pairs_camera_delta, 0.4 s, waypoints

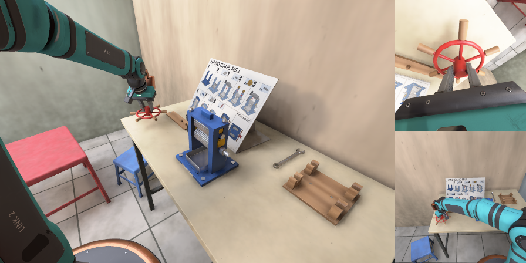R -238 -111 866, 6 59 81, -99 -7 12, 29. Camera 448, -1 -84 -54

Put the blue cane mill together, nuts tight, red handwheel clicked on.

position x=+58 y=-34 z=-122 rotation rx=+3.1 ry=+0.7 rz=+2.6 grip=-29
